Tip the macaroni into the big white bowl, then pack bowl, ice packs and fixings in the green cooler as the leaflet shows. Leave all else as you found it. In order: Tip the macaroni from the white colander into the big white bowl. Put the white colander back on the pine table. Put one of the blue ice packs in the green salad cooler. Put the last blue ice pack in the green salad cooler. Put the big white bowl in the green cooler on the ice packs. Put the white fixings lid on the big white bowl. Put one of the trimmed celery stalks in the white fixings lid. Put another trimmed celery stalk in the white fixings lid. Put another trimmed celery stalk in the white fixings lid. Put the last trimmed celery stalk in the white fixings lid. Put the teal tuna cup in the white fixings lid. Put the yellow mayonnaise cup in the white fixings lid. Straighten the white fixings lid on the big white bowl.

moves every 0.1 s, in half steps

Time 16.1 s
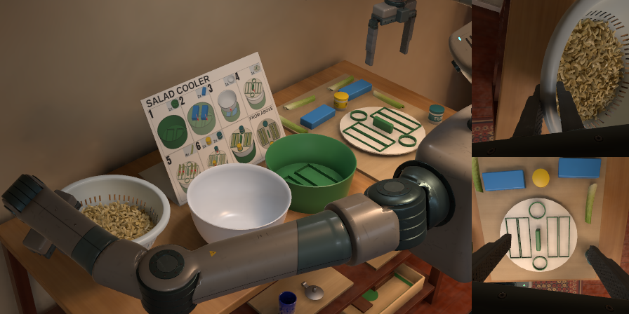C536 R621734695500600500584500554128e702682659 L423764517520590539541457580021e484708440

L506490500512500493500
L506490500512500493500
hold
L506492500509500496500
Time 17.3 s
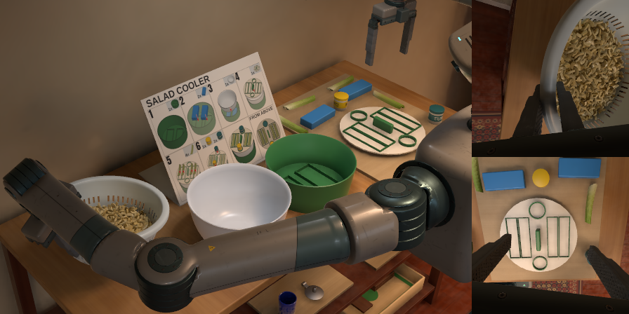C536 R621734695500600500584499554128e702682659 L423758516517594529544467583021e483705442

Re457502512 L515410516475516514500e473456598
Re459502511 L516398526478522515500e474450606
Re459500511 L516392537482526515500e477446614
Re459498511 L517390545484530515500e481448618
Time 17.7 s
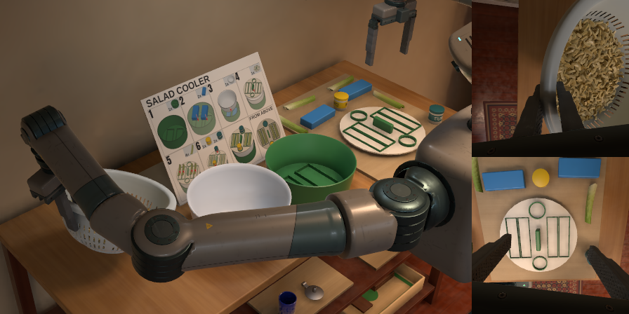C536 R621734695500600500584499554128e702682659 L424742521509599509557487581021e481697451

Re459496511 L520398552485532516500e484448622
Re459498511 L524404557487534516500e489442619
L528416562487536518500e492436610
L530422563489536517500e498430603
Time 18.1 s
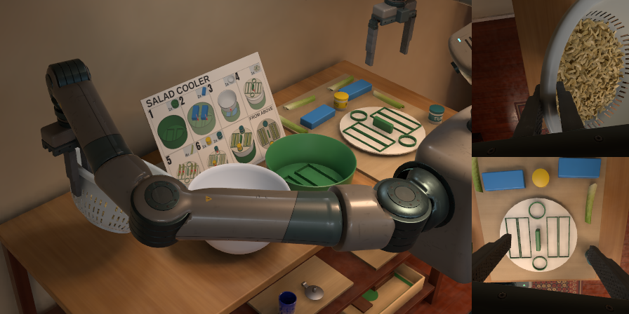C536 R621734695500600500584499554128e702681658 L427728530497600496574505567021e480688462

L534428566490538519500e501432598
L538434567492538518500e504434597
L545438569492538518500e507438592
L550444569492536518500e510438588
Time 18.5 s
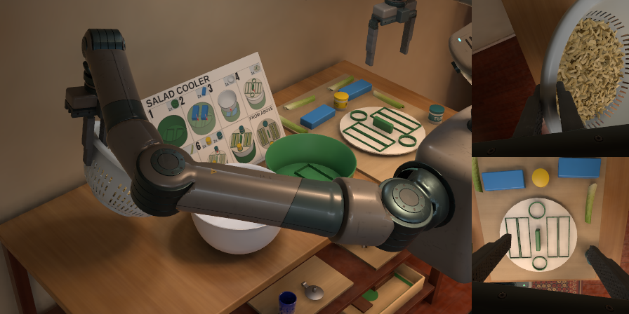C536 R621734695500600500584500554128e702681658 L432718542482598490586520548021e481677469

L554446569492536518500e511446586
L560450569492536518500e511456586
L568452566493538520500e511466579
L572454565493536522500e515462573
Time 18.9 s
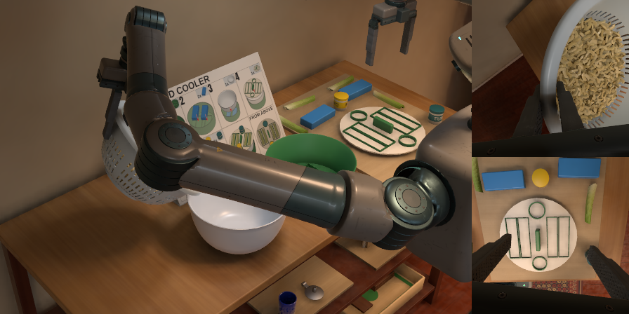C536 R621734695500600500584500554128e703681658 L442710555466594490590535526021e483668475

L574456560495536526500e518456564
L579458556497534525500e518458564
L582462548497532527500e515468556
L582464542498530529500e513476557
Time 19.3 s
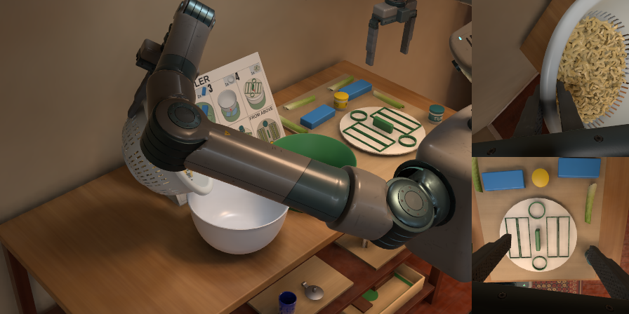C536 R621734695500600500584500554128e703681658 L454704565448586496585552507021e486660479

L582466531499524532500e517470551
L581466521500518534500e525454550
L574468510501512532500e528452551
L566470501501506530500e531452553
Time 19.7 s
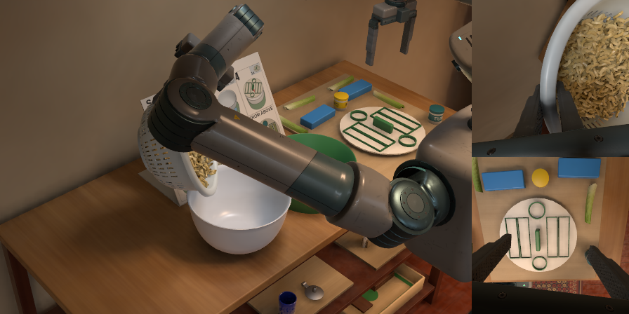C536 R621734695500600500584500554128e702681658 L467699569431573503573569499021e490652481

L558474495502502529500e536450555
L551478494501500530500e542446559
L547478495502500529500e544448560
L543480495502500529500e539460564
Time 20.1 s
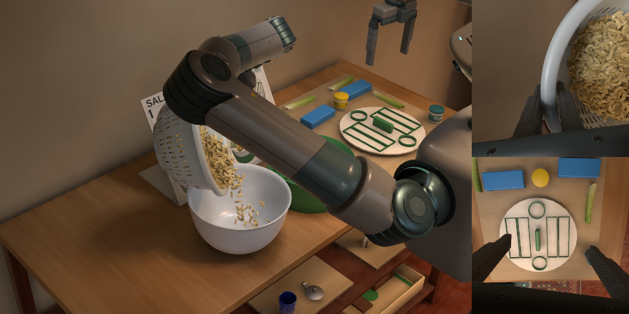C536 R621734695500600500584500554128e702681658 L475696569419559503559581499020e497641486

L538480494502500529500e539464564
L536482493502500529500e542468572
L536482493501500530500e541474574
L536482493501500530500e536486578
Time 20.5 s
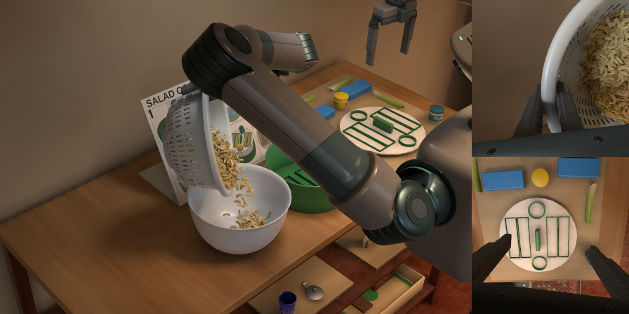C536 R622734695500600500584500554128e702680658 L481693568409541504541591501020e505632493

L538484494500500528500e541484581
L543484495502500527500e553478583
L548484492502500529500e569472592
L555484492502498529500e580472598
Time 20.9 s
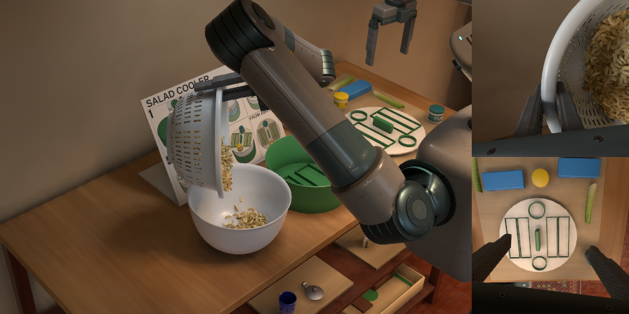C536 R621734695500600500584500554128e702681658 L487691568403525504525597501020e514625503

L561488492502498529500e588478608
L567490492502500529500e598482613
L572494492501500532500e614488620
L576496491501500532500e630496624
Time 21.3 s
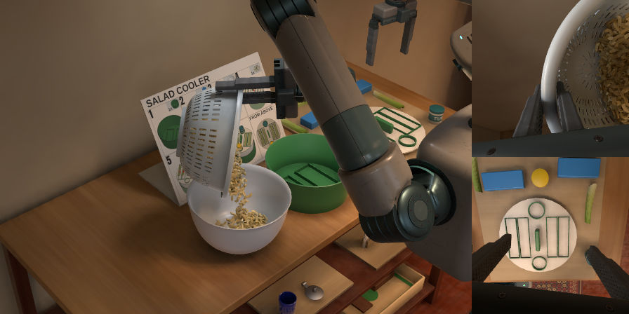C536 R622734696500600500584500554128e702680658 L499690568400507504507600503020e532618519

L577498490501498532500e644506627
L577500490502498529500e646518620
L567500490501498525500e613534601
L551502489501500521500e568544579
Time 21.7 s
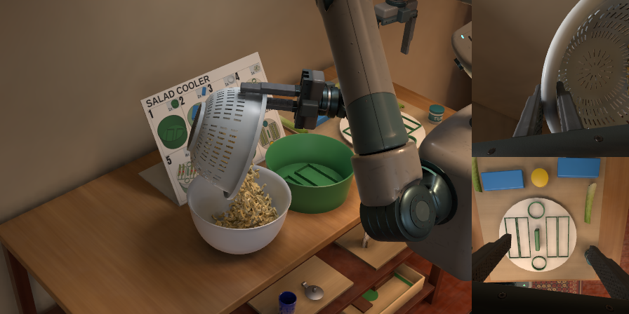C536 R622735696500600500584500554128e702680658 L511690567401490503490599503020e559616537

L529502491e526540552
L512504493e499534537
Le488528524
hold
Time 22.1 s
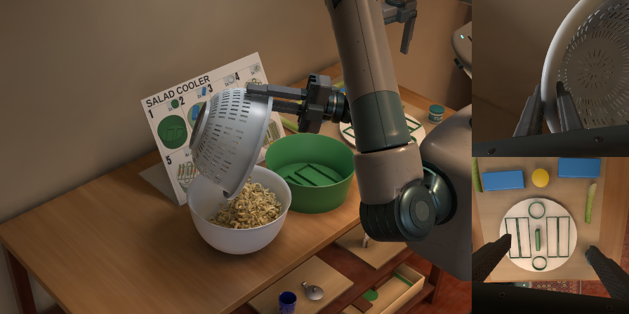C536 R621734695500600500584500554128e702680658 L513690567401486503486599504020e564618541

L503502497500500500500
hold
L502502495
hold
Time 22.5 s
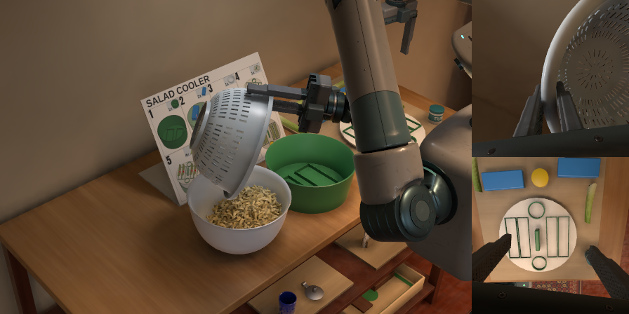C536 R622734696500600500584500554128e702680658 L513690567401486504487599503020e564618541

hold
hold
hold
hold
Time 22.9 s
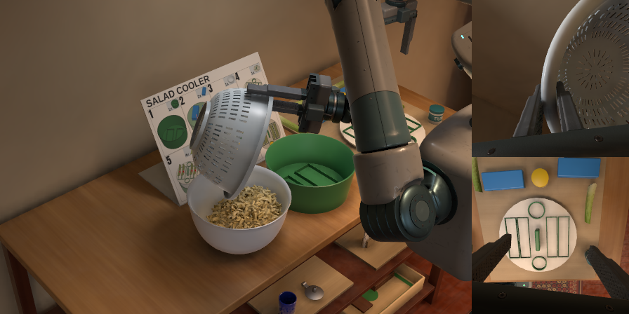C536 R622734696500600500584500554128e702680658 L513690567401487504487599503020e564618541

hold
hold
L484494497500500494500
L461488498501500485500
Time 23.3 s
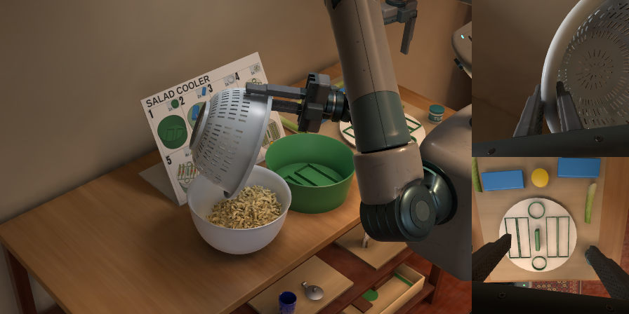C536 R622735696500600500584500554128e702680658 L512690567401489503489599503020e564617540

L429482499499500470500
L403484498498500460500
L380492500497502448500
L370504502496502439500
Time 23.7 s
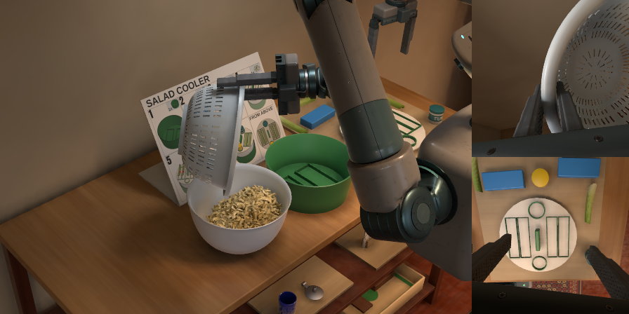C536 R622734695500600500584500554128e702680658 L495688567401515502515599502020e547610518

L382516504498504432500
L400526506497504430500e349566384
L412532505499504430500e334602405
L410536504498502428500e324636430
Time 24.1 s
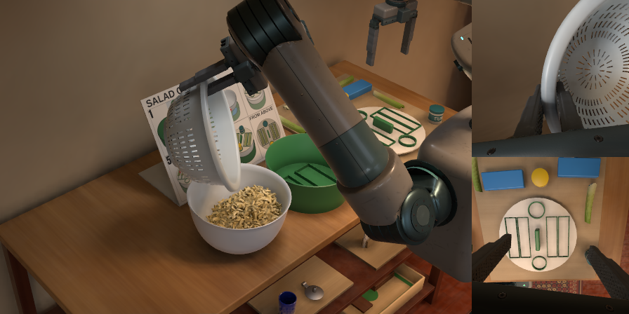C536 R622734695500600500584500554128e702681658 L477692569417555502555583499020e523615490

L393542495500498427500e333654454
L380548481501492429500e367642482
L374552460504478437500
L377550440507466444500
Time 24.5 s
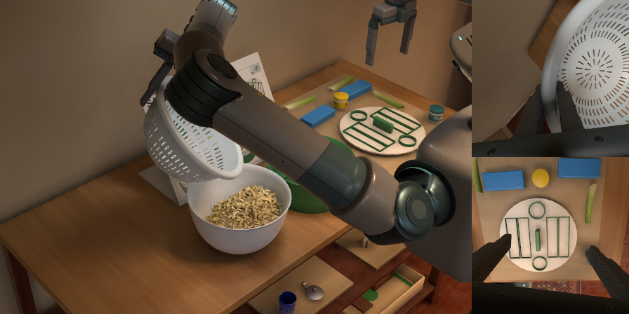C536 R621734695500600500584500554128e702681658 L456700566447585497585553505020e499637478

L386550419507454450500
L394554405508446454500e456572531
L404562393510442458500
L413568388513440461500
